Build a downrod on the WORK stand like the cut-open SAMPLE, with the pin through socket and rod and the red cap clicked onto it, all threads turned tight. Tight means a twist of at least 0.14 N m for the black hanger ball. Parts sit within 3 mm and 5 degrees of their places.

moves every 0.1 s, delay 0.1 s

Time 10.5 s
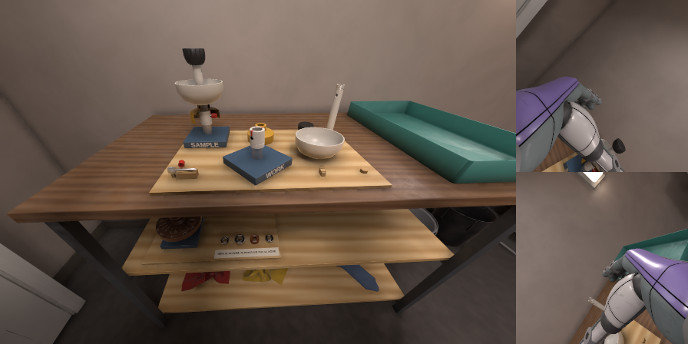C535 R572487297439512579579506560096t515488623i521606624m504606625r487607622e625539226 L451474304542511590591499457096t515512623i521394624m504394625r487393622e389484218 E502535

hold
R500498500 L500498500
R500494499e500494497 L500494499e501493496
R500488498e500488496 L500488498e502485493
R500483498e500483495 L500482498e502478491
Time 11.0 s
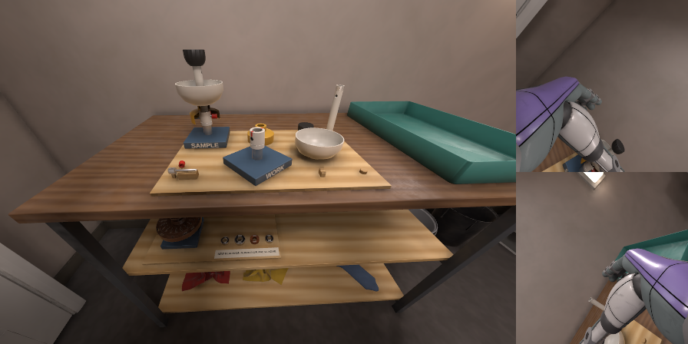C535 R572487297439512579579506560096t515488623i521606624m504606625r487607622e625539226 L451473304542511590591499458096t515512623i521394624m504394625r487393622e390485218 E502535

R500479499e500478493 L500479499e503475491
R500475500501500500500e501472490 L500475499501500500500e503473492
R500473499e501470489 L500473499e503472492
R500477499e500474492 L500477499e503473494
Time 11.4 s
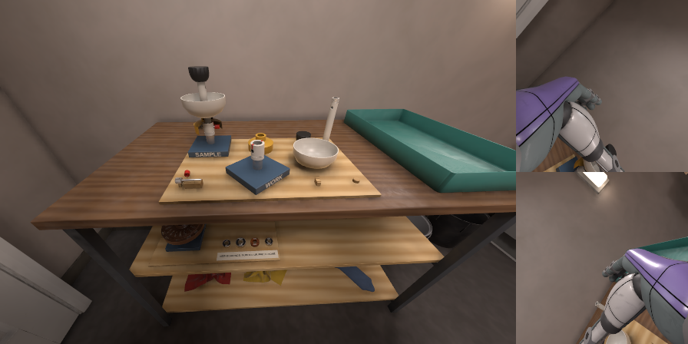C535 R572487300439512579579505561096t515488623i521606624m504606625r487607622e625538226 L451473307542510590590500457096t515512623i521394624m504394625r487393622e391484217 E502535

R500479500e500477494 L500480500e502474495
R500480501e500477495 L500481501e502475495
R500478500e500475494 L500479501e503475495
R500480500e500478495 L500480500e502477496
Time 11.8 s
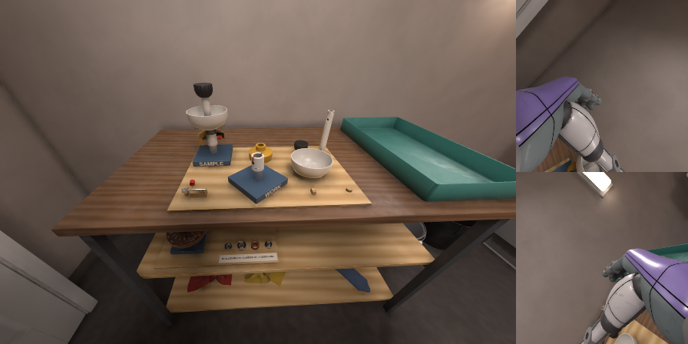C535 R572487303439511579579505561096t515488623i521606624m504606625r487607622e626538225 L451474310542510590590500457096t515512623i521394624m504394625r487393622e392483217 E502535

R500481500e500479495 L500481500e502477496
R500481500e500477494 L500480500e502477496
R500481500e500477494 L500480500e502478496
R500481500e500478495 L500481500e502478497
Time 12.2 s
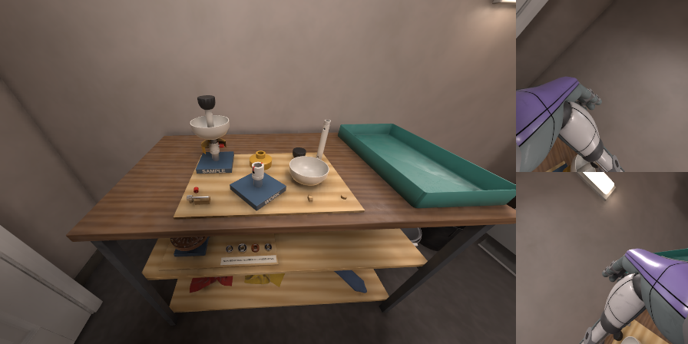C535 R573488305439511579579505560096t515488623i521606624m504606625r487607622e626537225 L451474312542510590590500457096t515512623i521394624m504394625r487393622e393482218 E502535

R500480501e500477495 L500480500e502477497
R500479501e500475495 L500479501e502477497
R500479500e500475494 L500479501e502477497
R500480500e500475493 L500480500e502478497
